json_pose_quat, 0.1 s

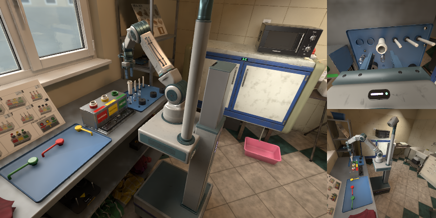R 593 -223 974, 0 1 -100, 5 -100 -1, 48. Base. Camera -289 776 1483, 41 -74 -52, -86 -51 5
{"arm": {"position": [0.593, -0.223, 0.974], "rotation": [0.004, -1.000, -0.026, 0.001], "gripper": 0.048}, "base": [0.000, 0.000, 0.000]}

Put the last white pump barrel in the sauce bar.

{"arm": {"position": [0.593, -0.222, 0.970], "rotation": [0.003, -1.000, -0.026, 0.001]}}
